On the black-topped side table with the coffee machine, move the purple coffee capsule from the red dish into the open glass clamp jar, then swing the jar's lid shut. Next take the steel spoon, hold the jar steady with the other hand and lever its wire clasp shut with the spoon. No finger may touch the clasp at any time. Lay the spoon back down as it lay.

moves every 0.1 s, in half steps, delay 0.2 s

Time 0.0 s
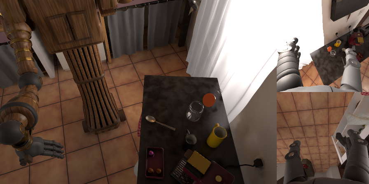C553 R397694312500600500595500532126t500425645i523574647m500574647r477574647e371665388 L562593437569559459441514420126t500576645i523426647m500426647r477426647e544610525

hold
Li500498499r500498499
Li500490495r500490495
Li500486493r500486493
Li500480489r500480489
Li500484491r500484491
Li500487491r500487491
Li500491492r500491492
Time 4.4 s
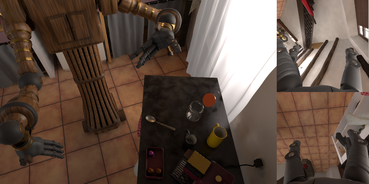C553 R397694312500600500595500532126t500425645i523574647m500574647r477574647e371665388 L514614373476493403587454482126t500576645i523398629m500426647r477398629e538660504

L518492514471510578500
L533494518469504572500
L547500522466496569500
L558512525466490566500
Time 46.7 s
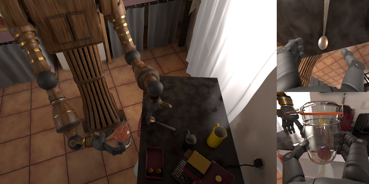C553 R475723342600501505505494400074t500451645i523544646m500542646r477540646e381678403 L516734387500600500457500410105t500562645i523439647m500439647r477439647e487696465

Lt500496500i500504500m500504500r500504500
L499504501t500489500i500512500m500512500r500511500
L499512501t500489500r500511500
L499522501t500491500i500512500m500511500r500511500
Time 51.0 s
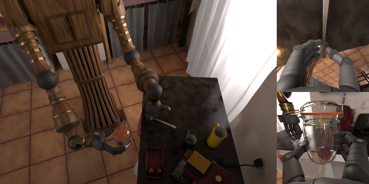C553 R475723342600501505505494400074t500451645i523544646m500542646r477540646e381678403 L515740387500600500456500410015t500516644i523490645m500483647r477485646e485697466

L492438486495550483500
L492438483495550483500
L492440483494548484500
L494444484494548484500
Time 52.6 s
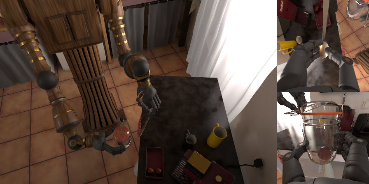C553 R475723342600501505505494400074t500451645i523544646m500542646r477540646e381678403 L511700370520589459415536537014t500515644i523492644m500483648r477485646e477697461

L496480484494550484500
L496484484494550484500
L495486486494550484500
L495490486494550484500
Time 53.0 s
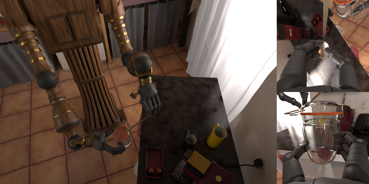C553 R475723342600501505505494400074t500451645i523544646m500542646r477540646e381678403 L510695366513585449440547565014t500515644i523492644m500483648r477485646e481696461

L495494483492550486500
L495496483495550486500
L496498484495548486500
L499502487494546484500
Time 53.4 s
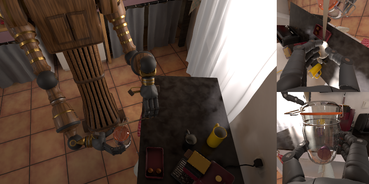C553 R475723342600501505505494400074t500451645i523544646m500542646r477540646e381678403 L509693363503582443471555578014t500515644i523492644m500483648r477485646e487695463

L499508493493540487500
L500518506496524493500
L501528513
L501530510t500491497i500499501m500508497r500507498
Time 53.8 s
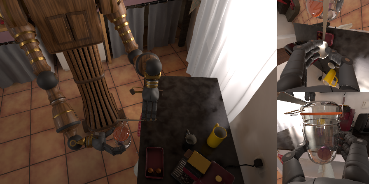C553 R475723342600501505505494400074t500451645i523544646m500542646r477540646e381678403 L508694359492580441506559580014t500515644i523492644m500483648r477485646e491693463

L500528503t500493497i500498501m500507497r500505498
L497528497
L495524491
L495518488
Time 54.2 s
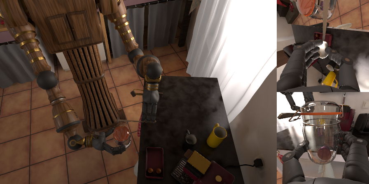C553 R475723342600501505505494400074t500451645i523544646m500542646r477540646e381678403 L508702361490580441509560580014t500515644i523490645m500483648r477485646e491695467

L495514488
L495510488
L496506490
L497500494
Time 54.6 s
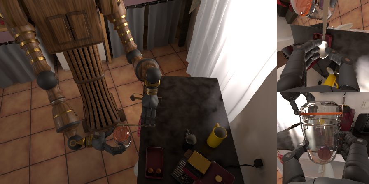C553 R475723342600501505505494400074t500451645i523544646m500542646r477540646e381678403 L507706358490580441509560580014t500515644i523490645m500483648r477485646e489696466

L499500499t500492497i500501500m500508497r500506498
Lt500490496m500509497r500507498
L499498501t500489495i500502499r500508497
hold
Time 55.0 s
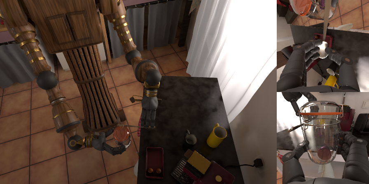C553 R475723342600501505505494400074t500451645i523544646m500542646r477540646e381678403 L507707356490580441509560580014t500515644i523490645m500483647r477485646e488696465

hold
L503484521
L509472543501498501500
L505478558501486504500t500491497i500499501m500508497r500507498
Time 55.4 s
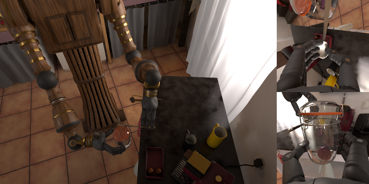C553 R475723342600500505505494400074t500451645i523544646m500542646r477540646e381678403 L507707357490580441509560580014t500515643i523491644m500483647r477485646e488696465

L496492566502472509500t500493497r500506498
L488508570504460513500
L479520568506452516500
L476524565508448517500t500491497r500507498
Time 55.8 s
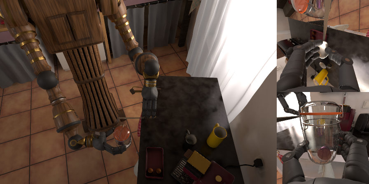C553 R476723342600501505505494400074t500451645i523544646m500542646r477540646e381678404 L508704370496581441494559581014t500515644i523491645m500483647r477485646e491698475

L480524564505448517500t500490496i500501500m500509497r500508498
L486526559505448517500t500489495i500502499m500510496
L489524553506448516500
L491524543506448516500r500508497
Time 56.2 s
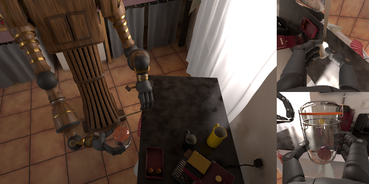C553 R475723342600500505505494400074t500451645i523544646m500542646r477540646e381678404 L504710384508583445455552573014t500515644i523491645m500483648r477485646e484704487

L496524534508448517500
L497522527508448517500
L499522523506448516500
L500524521505448517500
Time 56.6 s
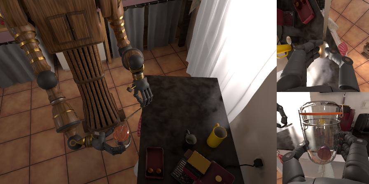C553 R475723342600500505505494400074t500451645i523544646m500542646r477540646e381678404 L502715393517588455423541550014t500515644i523492644m500483648r477485646e474706492

L502524520505448517500
L503524519506448516500
L507522513506448516500
L505524509506448516500
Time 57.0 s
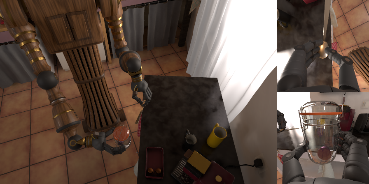C553 R475723342600501505505494400074t500451645i523544646m500542646r477540646e381678404 L503720398521591465407529520014t500515644i523492644m500483648r477485646e468707491

L507524505506448516500
L511522500505450517500
L516522496505448517500
L517524489505448517500
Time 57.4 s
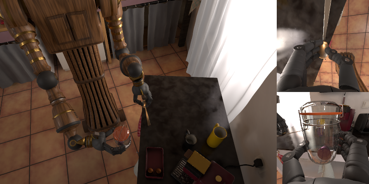C553 R475723342600501505505494400074t500451645i523544646m500542646r477540646e381678404 L505727400521596480404516477014t500515644i523492644m500483648r477485646e468707487

L519524482506448516500
L521522475506448516500
L524522470505448517500
L527524467505448517500
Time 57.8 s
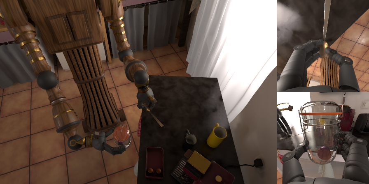C553 R475723342600501505505494400074t500451645i523544646m500542646r477540646e381678404 L508732398515598490417507445014t500514644i523492644m500483648r477485646e475704480

L528524466505450517500
L524526473504460513500
R498494504 L514528482502470509500
L506530492
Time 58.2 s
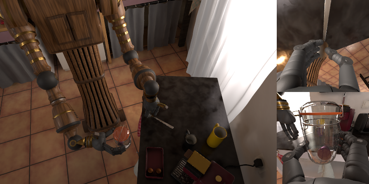C553 R475723342600501504504494400074t500451645i523544646m500542646r477540646e381678404 L515739389503600499448501415013t500514644i523492644m500483648r477485646e483699469

L503528497499496501500
L500524500t500492497i500499501m500508497r500507498
L501516501499500499500t500494497i500498501m500507497r500506498
L498508504
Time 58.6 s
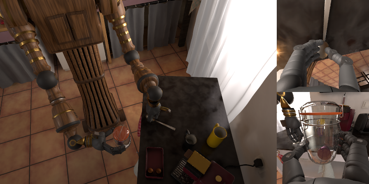C553 R475723342600501505505494400074t500451645i523544646m500542646r477540646e381678404 L516746387499600500457500410014t500514644i523492644m500483647r477485647e485697466

hold
Li500499500
L497500500
Lt500493498
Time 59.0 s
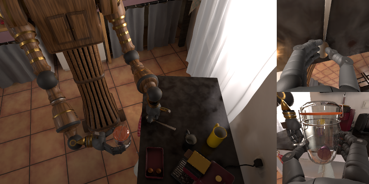C553 R475723342600500505505494400074t500451645i523544646m500542646r477540646e381678404 L516747388500600500457500410014t500515643i523490645m500484647r477485647e485698467

R500498500
Lt500491497i500501500m500508498r500506498
Lt500490496i500502499m500509497r500507497
Lt500489495
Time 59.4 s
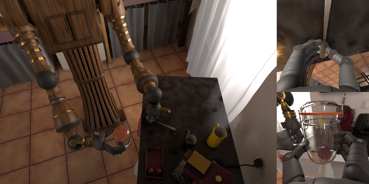C553 R475723342600501505505494400074t500451645i523544646m500542646r477540646e381678404 L516747388500600500457500410014t500515644i523490645m500484647r477485647e485698467

Lt500496498i500496501m500503498r500502499
Lt500509500i500485502m500493499r500491499
Lt500518502i500478503m500486500r500485500
Lt500520501i500481501m500484500r500483500
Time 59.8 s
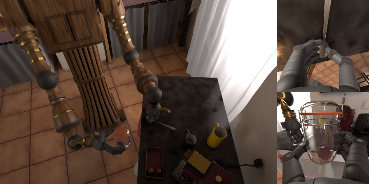C553 R475723342600501505505494400074t500451645i523544646m500542646r477540646e381678404 L516747387500600500457500410014t500515643i523490645m500483647r477485647e484698467

Lt500515501
Lt500507500m500495500r500494500
Lr500498500
hold
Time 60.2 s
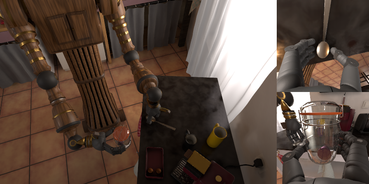C553 R475723342600501505505494400074t500451645i523544646m500542646r477540646e381678404 L516748387500600500456500410047t500532645i523470646m500468647r477469646e484698467

hold
L499472501t500509500i500491500m500492500r500492500
L496446501500504500500t500517500i500483500m500483500r500483500
L478438496493518498500t500525500i500475500m500476500r500476500
L458438493487532495500t500524500i500477500m500476500r500477500
